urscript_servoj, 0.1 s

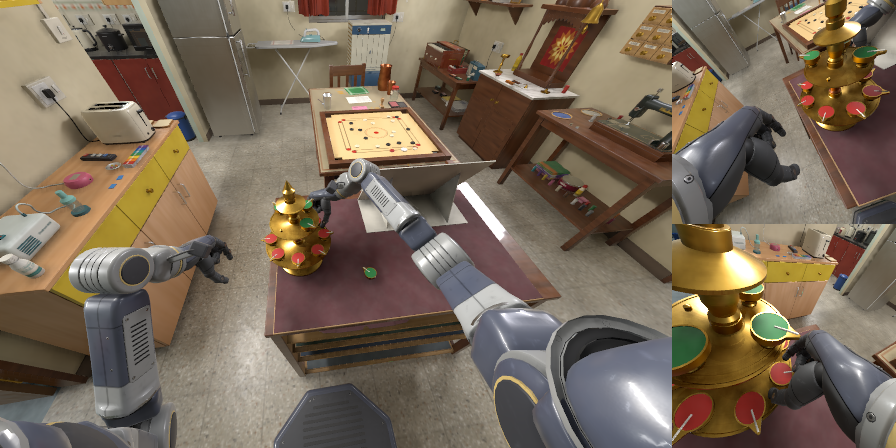R joints 9 61 -43 41 73 -69 -24, 630 -14 959, -27 28 -92, 72 69 0, 33, tips 15 14 125, 15 79 125, 6 44 75, -10 40 66, -22 40 59. L joints 56 25 -45 122 34 -98 16, 437 216 1027, 0 -26 -97, -100 -1 0, 32, tips 15 -14 124, 15 -79 126, 7 -43 74, -10 -40 66, -22 -39 60. Torso joints 650. Base. Head -8 48. Camera 112 -11 1509, 66 -9 -74, -14 -99 0
servoj([0.1595, 1.0655, -0.7551, 0.7225, 1.2691, -1.1998, -0.4250]) # right
rq_move(169) # right
set_thumb([0.015, 0.014, 0.125]) # right
set_index([0.015, 0.079, 0.125]) # right
set_middle([0.006, 0.044, 0.075]) # right
set_ring([-0.010, 0.040, 0.066]) # right
set_little([-0.022, 0.040, 0.059]) # right
servoj([0.9751, 0.4297, -0.7853, 2.1344, 0.5868, -1.7130, 0.2735]) # left
rq_move(169) # left
set_thumb([0.015, -0.014, 0.124]) # left
set_index([0.015, -0.079, 0.126]) # left
set_middle([0.007, -0.043, 0.074]) # left
set_ring([-0.010, -0.040, 0.066]) # left
set_little([-0.022, -0.039, 0.060]) # left
set_torso([0.650])
set_base([0.000, 0.000, 0.0000])
set_head([-0.1411, 0.8363])

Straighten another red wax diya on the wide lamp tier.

servoj([0.1582, 1.0663, -0.7546, 0.7205, 1.2694, -1.1989, -0.4258]) # right
rq_move(191) # right
set_thumb([0.015, 0.021, 0.125]) # right
set_index([0.015, 0.074, 0.125]) # right
set_little([-0.021, 0.040, 0.059]) # right
rq_move(168) # left
set_index([0.015, -0.080, 0.126]) # left
set_ring([-0.010, -0.040, 0.065]) # left
set_little([-0.021, -0.039, 0.060]) # left
set_head([-0.1388, 0.8363])
